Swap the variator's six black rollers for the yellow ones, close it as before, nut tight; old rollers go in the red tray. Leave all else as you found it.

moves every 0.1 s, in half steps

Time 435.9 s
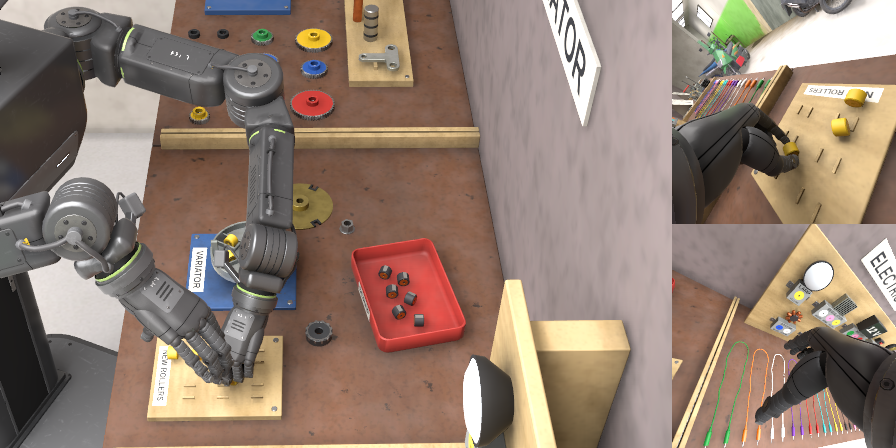C545 R464726429500600500592500461081t513490603i518589604m503590605r489590602l476588586e370702432 L469803479500600499545501589008t513475604i513447606m505463562r492466556l482467550e474743571

Lt500496500i501507500
Lt500496500i501507500
Lt500497499i500505498
Lt501492497i501508496m500500498r500500498l500500498
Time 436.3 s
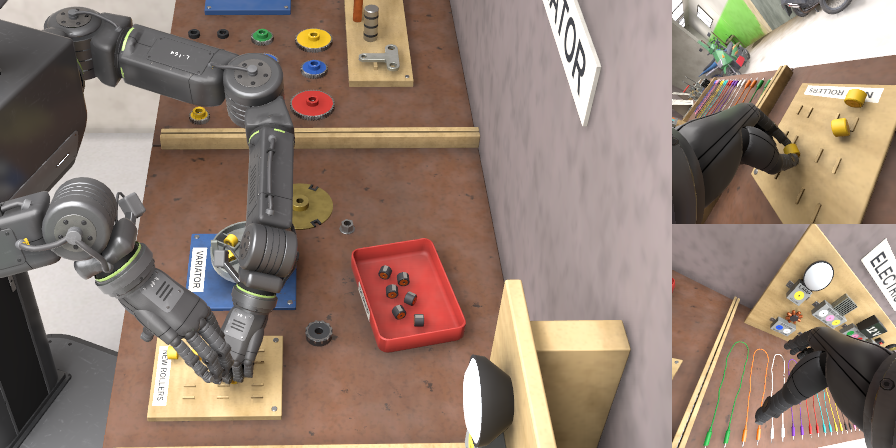C545 R464726429500600500592500461081t513490603i518589604m503590605r489590602l476588586e370702432 L469803479500600499545501589005t513475605i513451606m505463562r492466555l482467550e474743571

L499498502t501487496i502512495m501500497
L499484502i502511496r500500497
L498464504m500500497l501500498
L499442506500498500500i502512496r500500498
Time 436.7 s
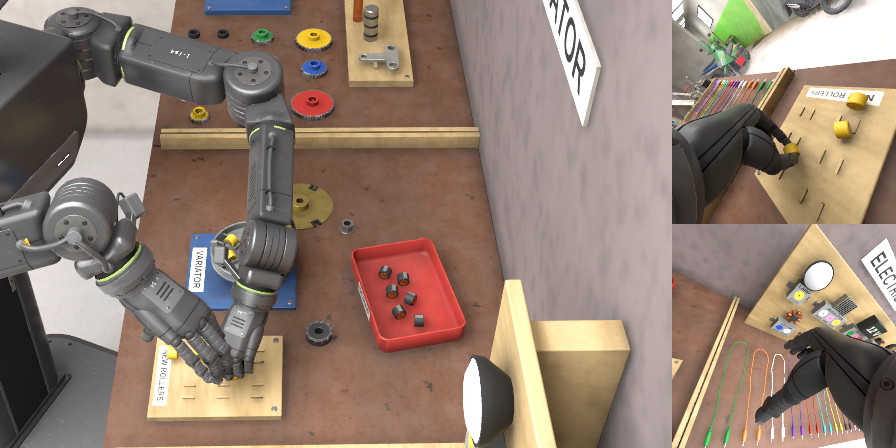C545 R464726429500600500592500461081t513490603i518589604m503590605r489590602l476588586e370702432 L469800479500600499545501589004t513474604i513451605m505463559r492466552l483467547e474742571

L500424513500494500500m500500497r500500498l501500498e505450516
L505416537500484500500
L509416564500472500500m500500497r500500498l500500498
L512426586502462501500
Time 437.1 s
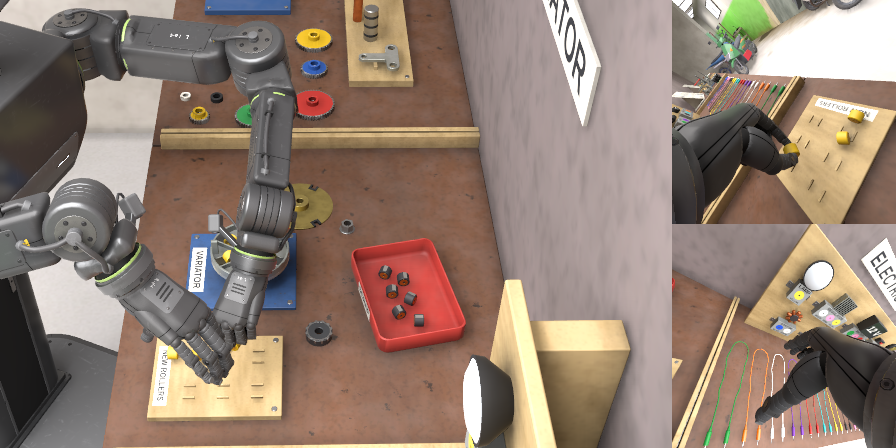C545 R464727428500600500592500461081t513490603i518589604m503590605r489590602l476588586e370702432 L470787485500600499536501593004t513474604i513451606m505463556r492466550l483467545e476733577

L515440599502456501500m500500498r499500498l500500498
L515454603502454501500e498428604
L515464603500454500500t502488496m500499498r500499498l500499499e490432602
L515472603500454500500e484440601
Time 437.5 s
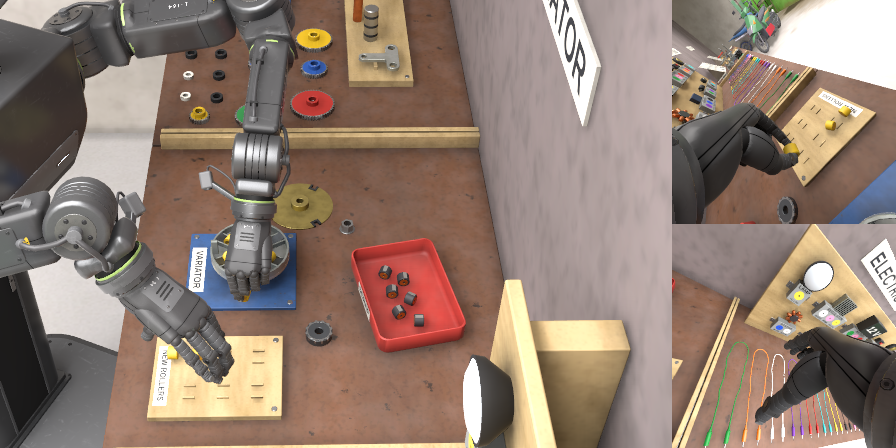C545 R464726429500600500592500461081t513490603i518589604m503590605r489590602l476588586e369702432 L473780501501600499511501599004t513474604i513451606m505462554r492466548l482467544e476720595

L515478603500454500500e478448600
L516482604501452503500e474458595
L516486604502452501500
L516492604502452501500r499499499l500499499
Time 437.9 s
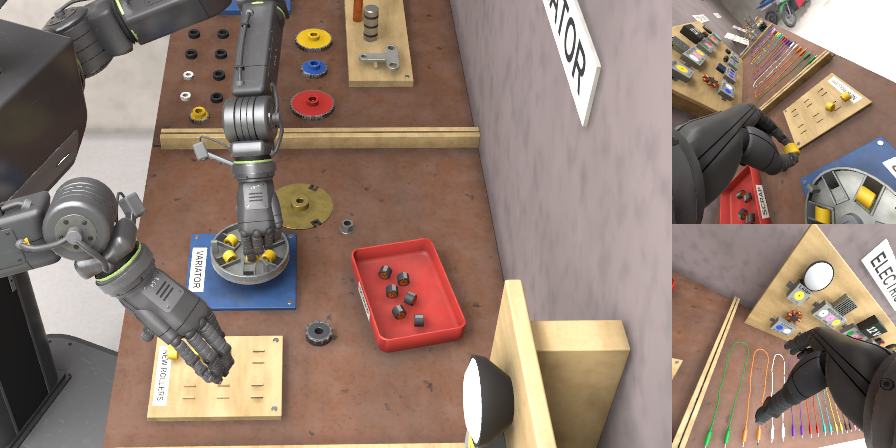C545 R464726429500600500592500461081t513490603i518589604m503590605r489590602l476588586e369702432 L476777518500600499484501599005t513474604i513451606m505462553r492465548l482466543e472713611

L515500603502452501500
L515508603502452501500
L516518602502454501500
L515536590500460500500
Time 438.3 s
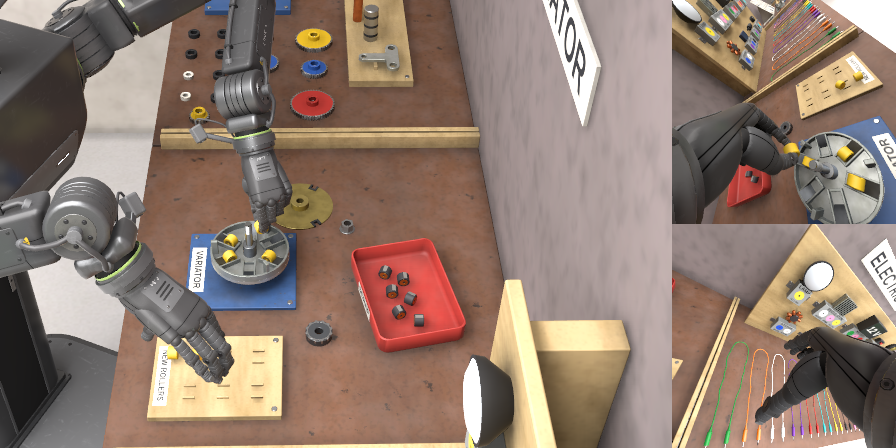C545 R464726429500600500592500461081t513490603i518589604m503590605r489590602l476588586e370702432 L478779534500600499459500591005t513474604i513451606m505462553r491465547l482465543e467713626

L512554575500466500500e486552559
L506564549e498554533
L502562526503488499500
L500548509
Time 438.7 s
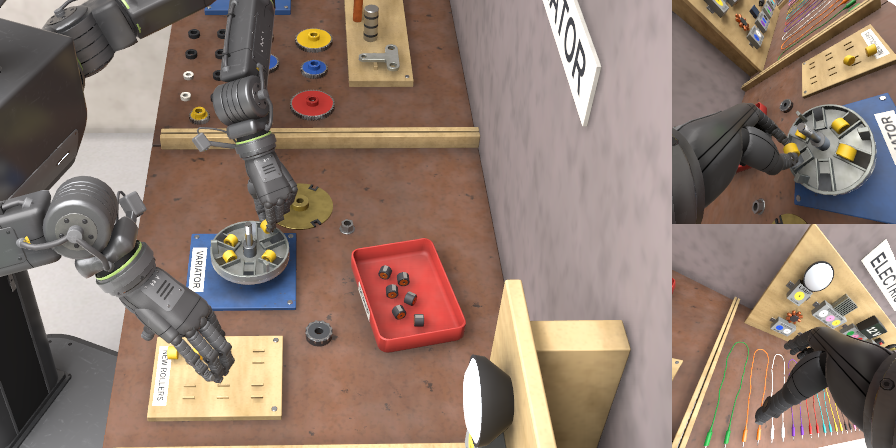C545 R464726429500600500592500461081t513490603i518589604m503590605r489590602l476588586e370702432 L480788542500600500448500585005t513474604i513451606m505462553r491465547l482465543e465721634

L499530502
L499516502
L499506502
hold
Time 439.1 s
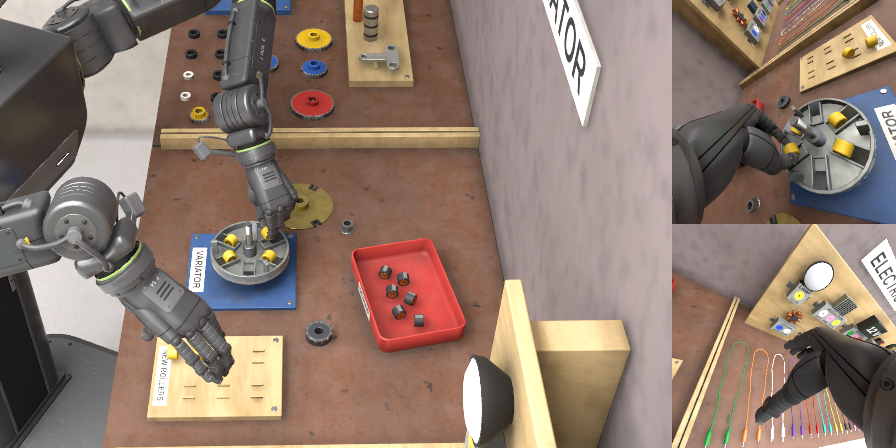C545 R464726429500600500592500461081t513490603i518589604m503590605r489590602l476588586e370702432 L480791542500600500448500585005t513474604i513451606m505462553r491465547l482465543e466723633

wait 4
L498500499
L499504497500498500500
L500506496
L499508497
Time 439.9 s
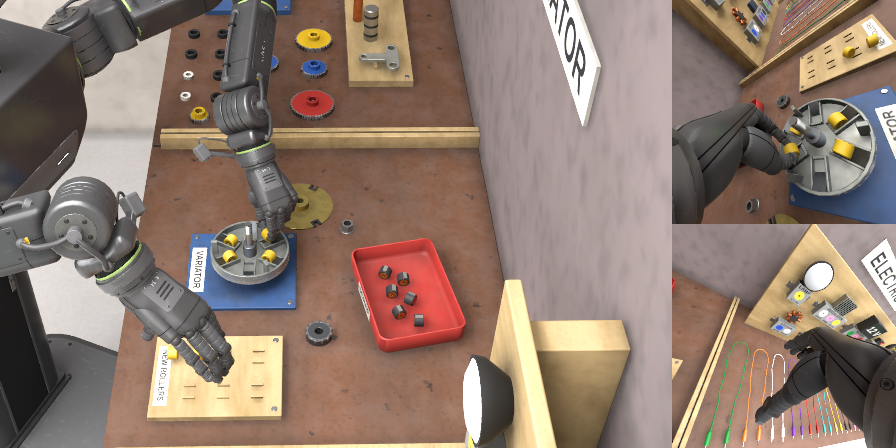C545 R464726429500600500592500461081t513490603i518589604m503590605r489590602l476588586e370702432 L480792541500600500447500585004t513474604i513451606m505462553r491465547l482465543e467723633

L500510500
L499510502
L499512502
L497510501
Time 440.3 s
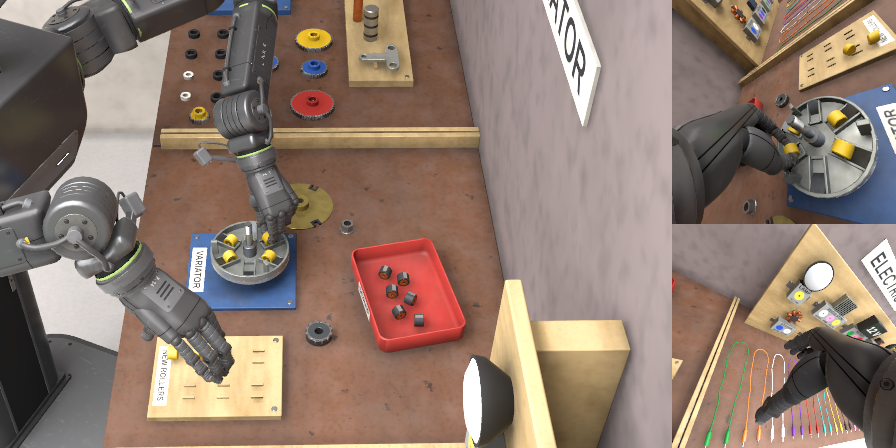C545 R464726429500600500592500461081t513490603i518589604m503590605r489590602l476588586e370702432 L480794541500600500447500585004t513474604i513451606m505462553r491465547l482465543e467724632

L497508501
hold
hold
hold
Lt500491498i501509497r500499500
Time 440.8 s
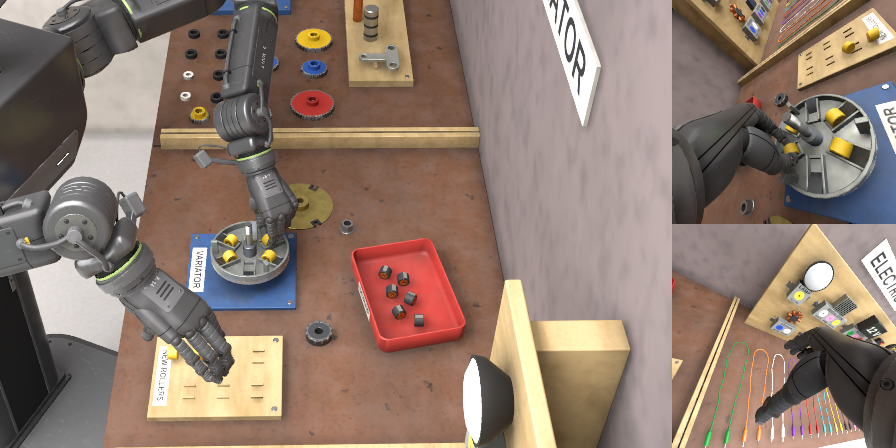C545 R464726429500600500592500461081t513490603i518589604m503590605r489590602l476588586e370702432 L480795541500600500447500585004t513474604i513451606m505462553r491465547l482465543e468725632

L499498502t500497499i500503499r500499500
Lt500501500i500499500r500501500
Lt500501500i500499500r500501500
Lt500502500i500498500
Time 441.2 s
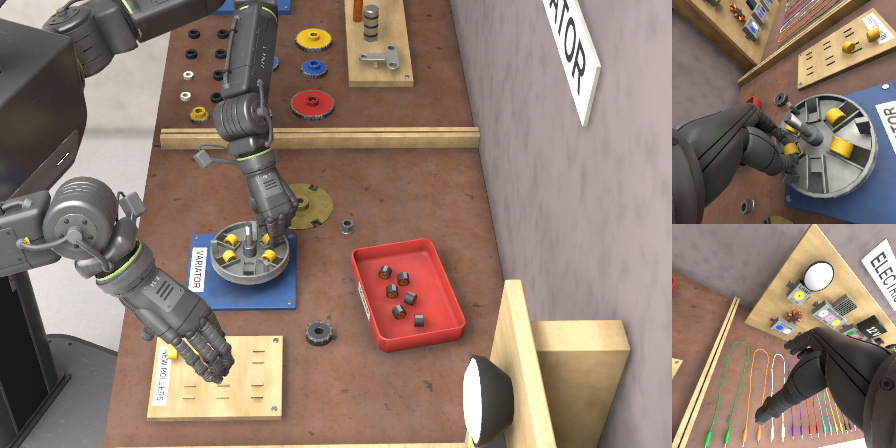C545 R464726429500600500592500461081t513490603i518589604m503590605r489590602l476588586e370702432 L480795541500600500447500585007t513475604i513449606m505462553r491465547l482465543e468725632

L497496501i500498500
L497482501t500504500i499494500m500500501r500500501l500500501
L497464501m500499503r500502502l500501503
L498442499t500501500m500501504r500501505l500502505
